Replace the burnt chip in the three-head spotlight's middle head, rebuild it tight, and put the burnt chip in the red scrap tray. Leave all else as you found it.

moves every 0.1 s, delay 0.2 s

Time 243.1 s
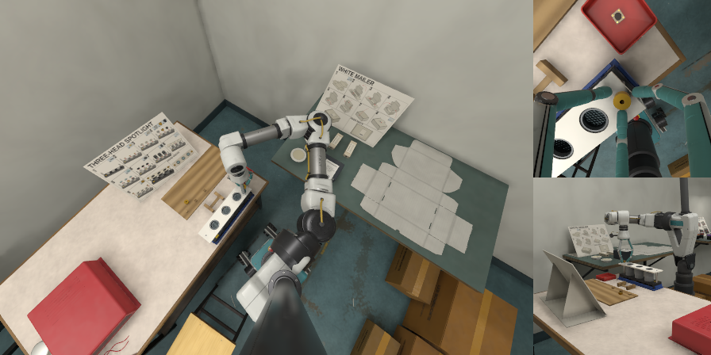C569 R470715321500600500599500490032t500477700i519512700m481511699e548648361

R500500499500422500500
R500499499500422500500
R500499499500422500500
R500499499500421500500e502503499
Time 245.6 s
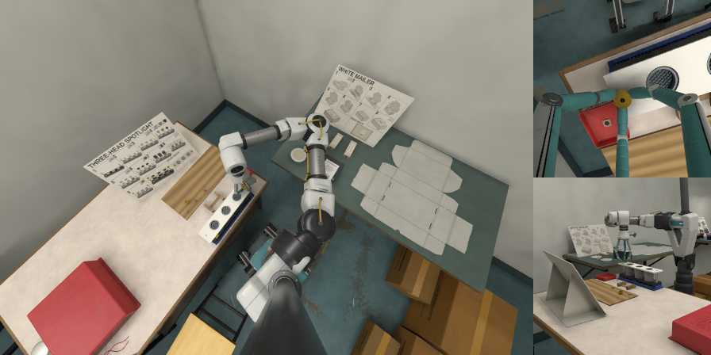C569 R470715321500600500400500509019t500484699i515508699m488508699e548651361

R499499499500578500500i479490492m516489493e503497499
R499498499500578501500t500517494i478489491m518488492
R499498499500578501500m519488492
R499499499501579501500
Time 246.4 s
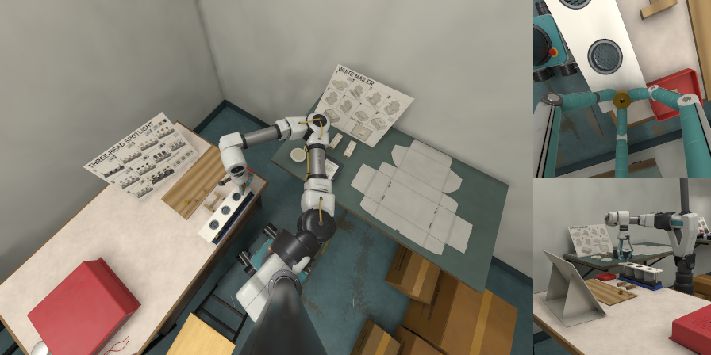C569 R470715321500600500517500599019t500485699i514508699m486507699e548650361

R500499500501578500500
R500499500501578500500
R500499500501578500500
R500499500500579500500e504498499
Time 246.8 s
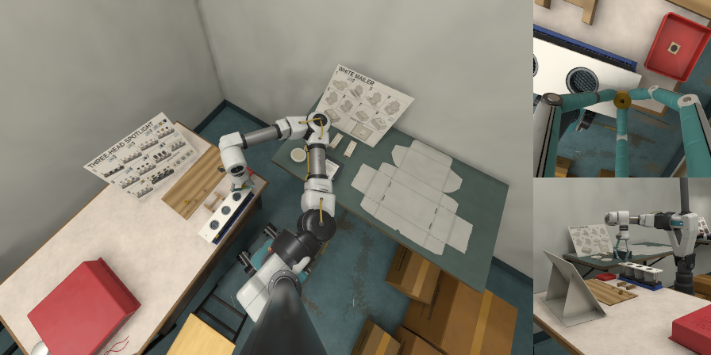C569 R470715320500600500584500554019t500485699i514509699m486508699e548649361

R500499500500579500500
R500499500500579500500
R500499499500579500500i480487492m521489491
R500499499500579500500e503496499
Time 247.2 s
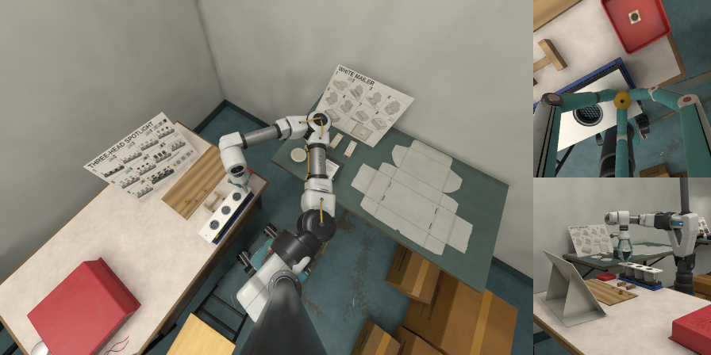C569 R470715321500600500596500473019t500485699i514509699m486508699e548648361

R500499499500579500500
R501499499500578500500
R501499499500578500500
R501499499500578500500
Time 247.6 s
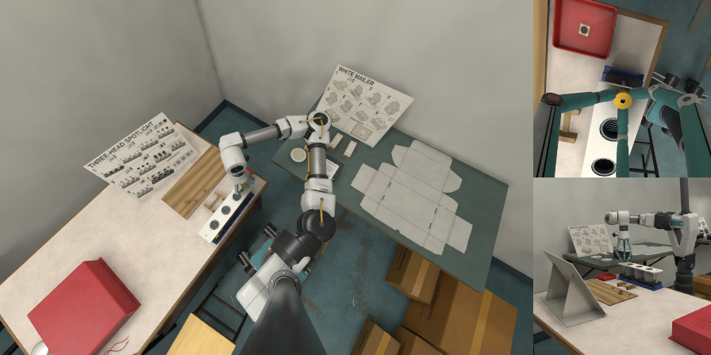C569 R470715321500600500544500410019t500485699i515508699m487509699e549647361

R500499499500579500500t500512497i483491494m515490494e502496499
R500499499500579500500t500504499i494497498m505497498
R500499499500575500500t500499500i501500500m499500500
R500499498500555500500t500499500i501500500m499501500
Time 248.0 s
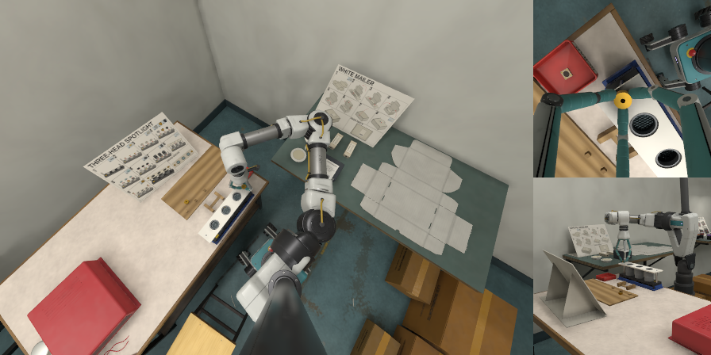C569 R470715321500600500463500407019t500485699i515508699m487509699e549646360

R500499498500529500500t500498500i501501500m498501500
R500499498500491500500t500498500i501502500m498501500
R500499498500459500500t500496500i502503500m497501500
R500499499500436500500e502502499
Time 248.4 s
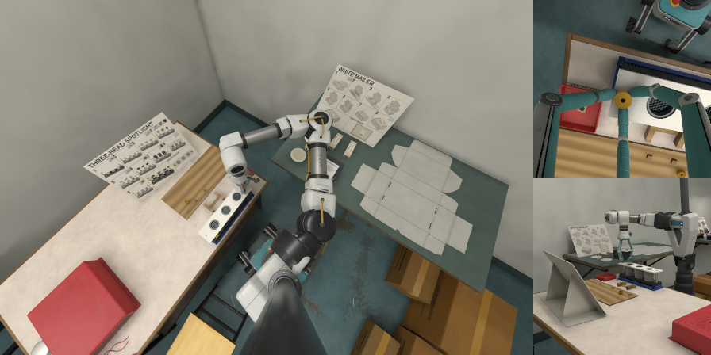C569 R470715321500600500419500441024t500482699i517509700m485510699e549646360

R500498499500426500500m497501500
R500498499500423500500t500499500m498500500
R500498498500422500500t500499500
R500499498501422500500e502503500
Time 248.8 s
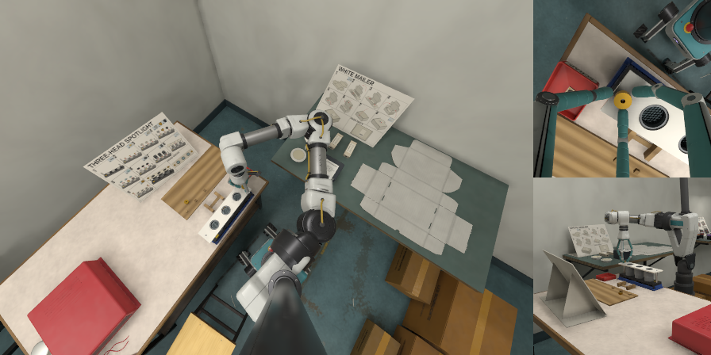C569 R470715321500600500470500405030t500479699i519511700m482512699e549647360

R500499499501422500500m499500500
R500499499501422500500
R500499499500421500500e504503500
R500499499500421500500
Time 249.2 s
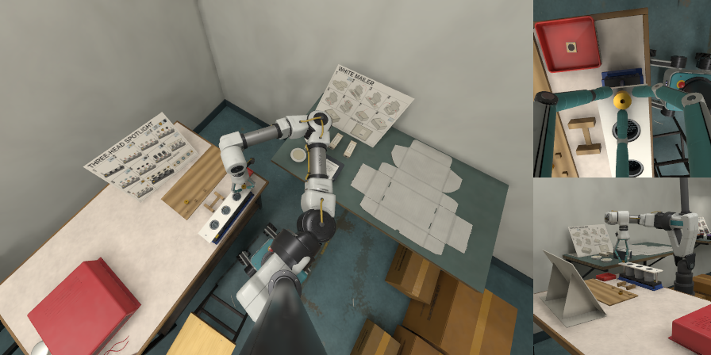C569 R470715321500600500550500413032t500478699i519511700m481511699e549648361

R499499498500421500500
R500499498500422500500e504502500
R500499498500422500500
R500499499500422500500
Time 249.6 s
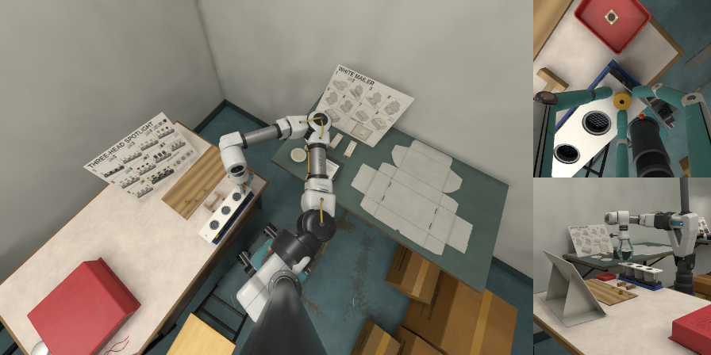C569 R470715321500600500598500480032t500478699i519511700m481511699e548649361

R500499499500422500500
R500499499500422500500e503503500
R500499499500421500500
R500498498500421500500
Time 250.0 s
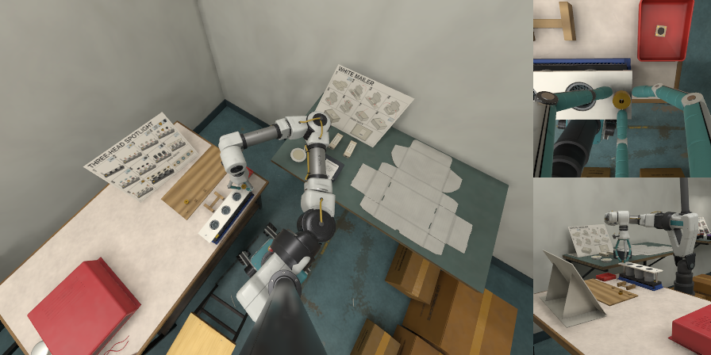C569 R470715321500600500581500559032t500478699i519511700m481511699e548650361

R500498498500421501500
R500499498500422500500e504502500
R500499499500422500500
R500499499500422500500
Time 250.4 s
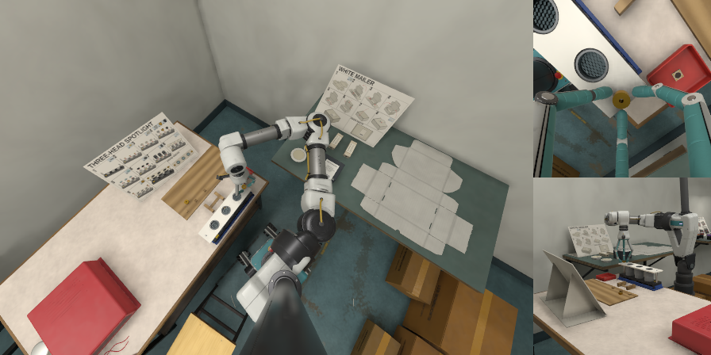C569 R470715321500600500510500600032t500478699i519511700m481511699e548650360

R500499499500421500500
R500499498500421500500e504503500
R500499498500422500500t500502500i497498500m502499500
R499499498500422500500t500505500i495497500m504498500
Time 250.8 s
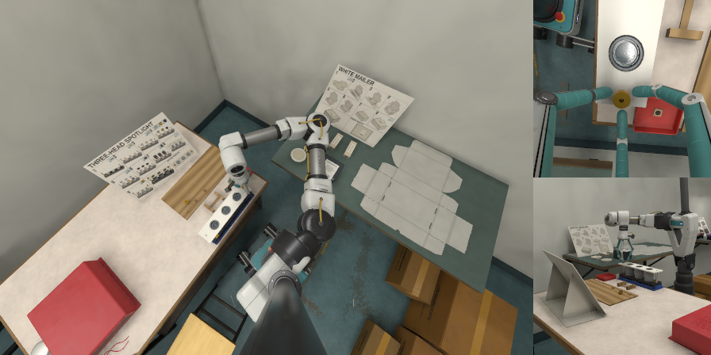C569 R470715321500600500433500574032t500478699i519511700m481511699e548651361

R499499498500426500500e503501500
R500499499500445500500t500505500i495497500m504498500
R500499499500467500500t500499500i499499500m504497500
Rt500499500m504497500
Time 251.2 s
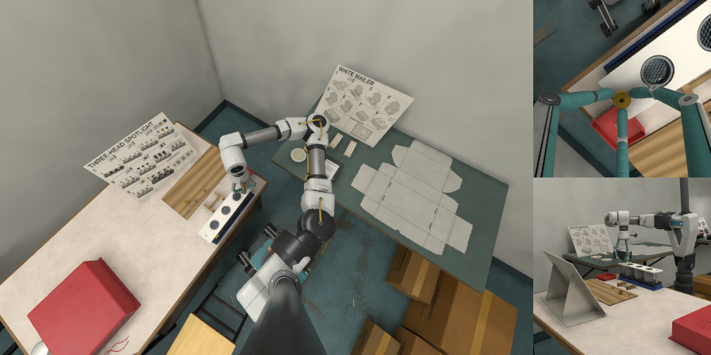C569 R470715321500600500400500502024t500482700i515509700m484509699e548651361

Rt500504499i495495498m503498499
Rt500511497i487491495m510494496
Rt500511497i486491495m511494496
R500499498501504500500t500512496i484489493m514492494
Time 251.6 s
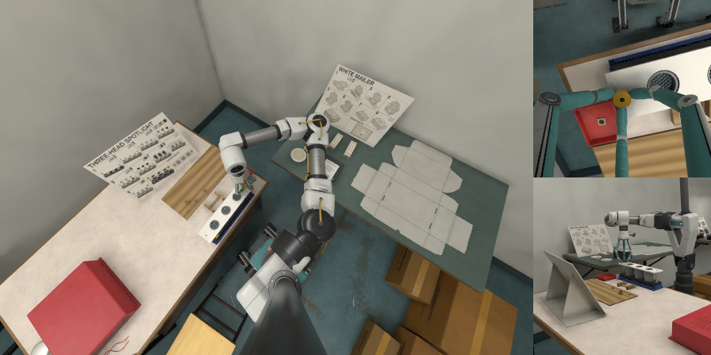C569 R470715321500600500402500482021t500483699i514510700m486508699e548651361

R500498498501524500500
R500498498501546500500
R500498498500565500500
R500499498500574500500e505498500
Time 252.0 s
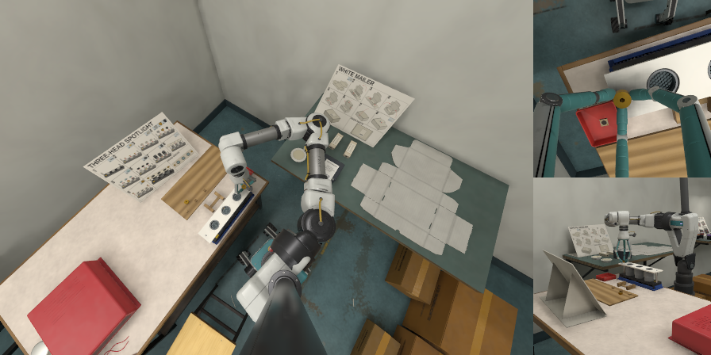C569 R470715321500600500400500500019t500483699i513510700m487507699e548651361

R500499498500577500500
R500498498500578500500
R500498498500578500500t500514496i484487493m515491494
R500498498500578501500t500515495i482486492m517490493e505498499
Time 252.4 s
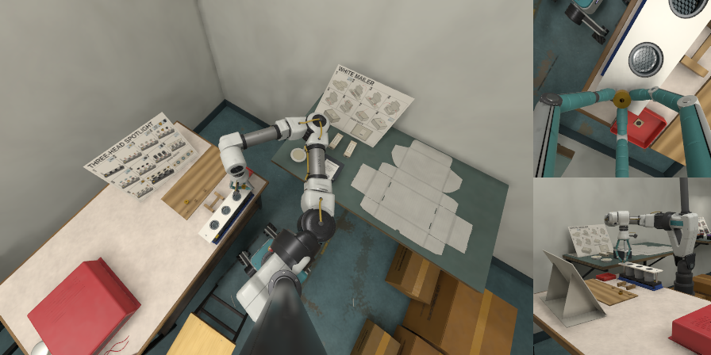C569 R470715321500600500430500572019t500483699i513510699m487508699e548651361

R499499499500578501500t500517494i480485491m520489492
R499498499501579500500
R499499499500579500500
R499499499500579500500m519489492e503496499
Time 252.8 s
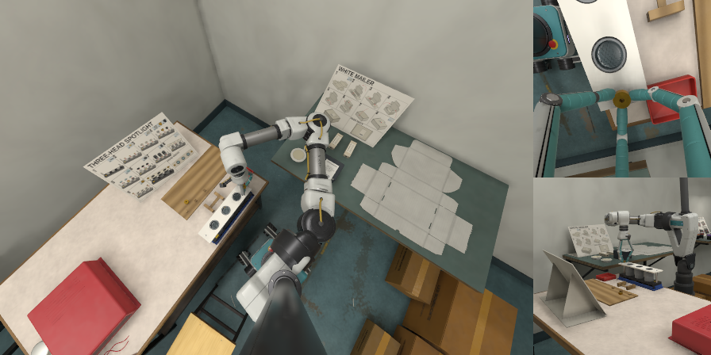C569 R470715321500600500506500600019t500484699i513510699m487508699e548650361

R499499499500579500500
R499498499501579500500
R499498499501579500500
R499498499501578500500
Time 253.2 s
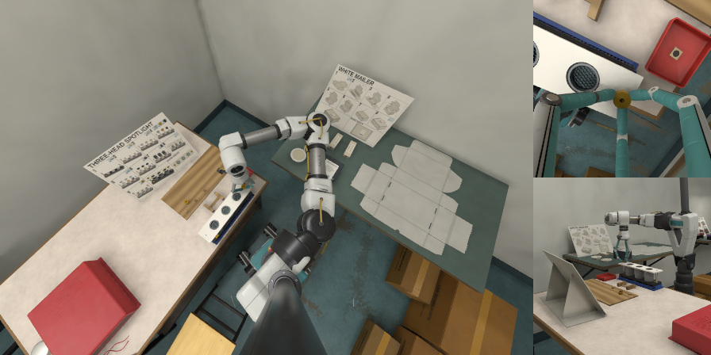C569 R470715321500600500579500562019t500484699i513510699m487508699e548649361

R499499500501578500500e505497500
R499499500500578500500
R500499500500579500500
R500499500500579500500
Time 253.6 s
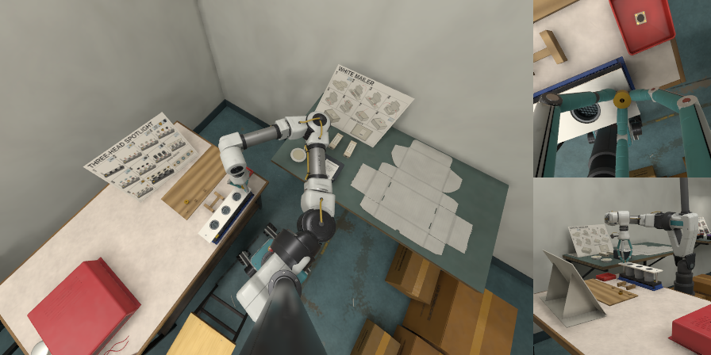C569 R470715320500600500599500483019t500484699i512510699m487508699e548649361

R500499500501579500500e505498500
R500499500501579500500
R500498500501579500500
R500499500500579500500e504497499
